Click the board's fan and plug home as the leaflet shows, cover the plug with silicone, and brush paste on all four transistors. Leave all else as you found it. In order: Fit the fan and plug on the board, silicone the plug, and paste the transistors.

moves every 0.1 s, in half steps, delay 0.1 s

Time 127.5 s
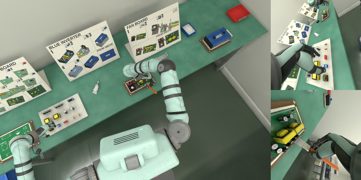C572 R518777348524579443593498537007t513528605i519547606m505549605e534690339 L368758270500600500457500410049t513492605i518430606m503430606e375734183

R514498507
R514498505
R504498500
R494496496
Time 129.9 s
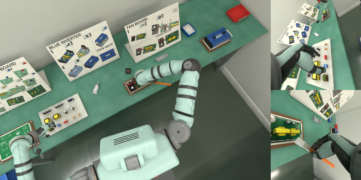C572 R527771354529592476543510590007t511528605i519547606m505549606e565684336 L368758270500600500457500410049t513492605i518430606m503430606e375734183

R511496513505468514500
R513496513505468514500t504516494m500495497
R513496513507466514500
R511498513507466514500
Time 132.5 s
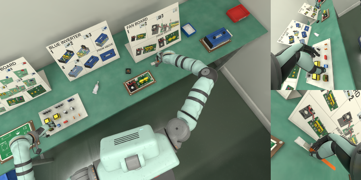C572 R538778403502600494468507594007t513528605i519547606m505548605e581697332 L368757270500600500457500410049t513492605i518430606m503430606e375734183

R509532545
R507530518502498502500
R504526506
R502524500t502517494m500496498
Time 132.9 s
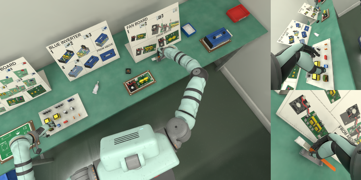C572 R540786411499600493464506593007t513528605i519547606m505548605e577706334 L368757270500600500457500410049t513492605i518430606m503430606e375734183

R500514498
R500502498
hold
hold
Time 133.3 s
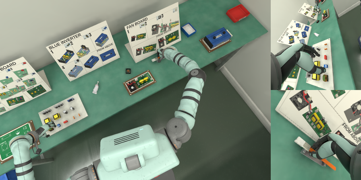C572 R539788411499600494464505593007t512528605i519547606m505548605e576708334 L368757270500600500457500410049t513492605i518430606m503430606e375734183

Rt502509498i499494498m500498499
Rt501500500i500499500m500499500
Rt500499500i500501500m500501500
Rt500499500i500502500m500502500
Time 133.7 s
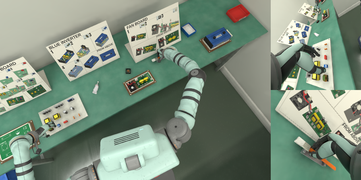C572 R539788411499600494464505593008t512527605i520547606m505549605e576708334 L368757270500600500457500410049t513492605i518430606m503430606e375734183

Rt500499500i500502500m500503500
Rt500498500i500503500m500503500
Rt500493499i500510499m500508500
Rt500489499i500514499m500513500
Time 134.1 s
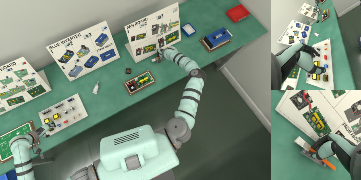C572 R539789411499600494464505593014t512524605i520550606m505552605e576708334 L368757270500600500457500410049t513492605i518430606m503430606e375734183

Rt500487499i500516499m500515500
Ri500511500m500510500
hold
Rt501498500
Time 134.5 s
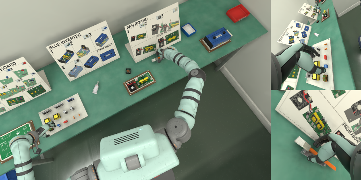C572 R539789411499600494464505593042t512512604i520567605m505567605e576708334 L368757270500600500457500410049t513492605i518430606m503430606e375734183

hold
hold
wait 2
R500484498
R500460498
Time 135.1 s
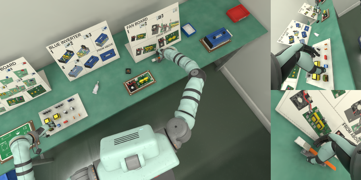C572 R539788411499600494464505593044t513510604i520568605m505568605e576708334 L368757270500600500457500410049t513492605i518430606m503430606e375734183

R506440492e514456493
R517430481
R530426470
R542422458
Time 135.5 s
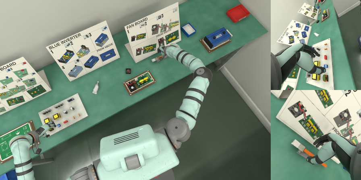C572 R542776409499600495464505593044t513510604i520568605m505568605e580699332 L368757270500600500457500410049t513492605i518430606m503430606e375734183

R547428457
R538442464
R523462475
R511482489
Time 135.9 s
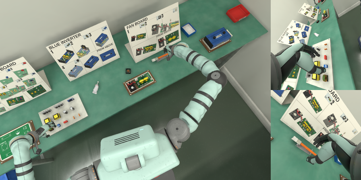C572 R551761401499600495464504593044t513510604i520568605m505568605e593689322 L368757270500600500457500410049t513492605i518430606m503430606e375734183

hold
hold
hold
hold
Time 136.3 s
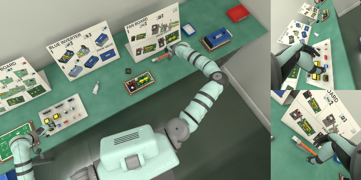C572 R551761401499600494464505593044t513510604i520568605m505568605e594689322 L368757270500600500457500410049t513492605i518430606m503430606e374734183

hold
R500496496
hold
R500496498
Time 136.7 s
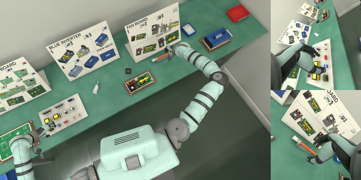C572 R551761400499600494464505593044t513510604i520568605m505568605e594689322 L368757270500600500457500410049t513492605i518430606m503430606e375734183

hold
hold
hold
hold
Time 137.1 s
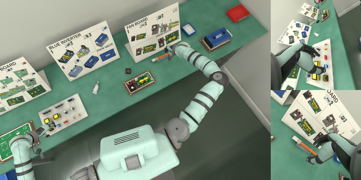C572 R551761400499600494464505593044t513510604i520568605m505568605e594689322 L368757270500600500457500410049t513492605i518430606m503430606e375734183

hold
hold
hold
hold
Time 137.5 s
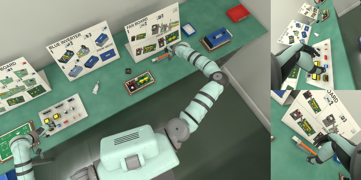C572 R551761400499600494464505593044t513510604i520568605m505568605e594689322 L368757270500600500457500410049t513492605i518430606m503430606e375734183

done
